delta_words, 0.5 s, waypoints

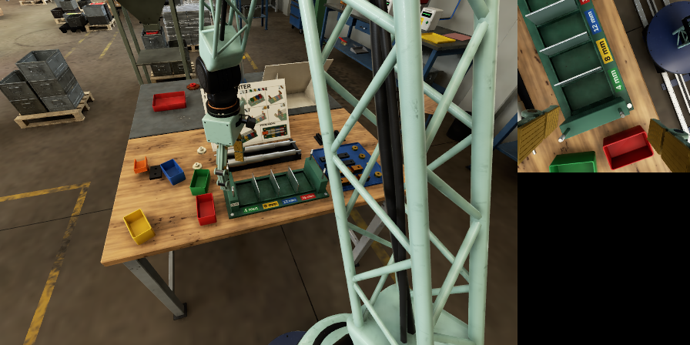R -90 553 559, 2 100 1, -25 2 -97, 134. Base. Head -15 45. Camera 738, 0 71 71, 100 0 0

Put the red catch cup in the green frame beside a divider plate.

R left 92 down 46 near 37 tipnear 1 ccw 23 tipleft 1 E500500
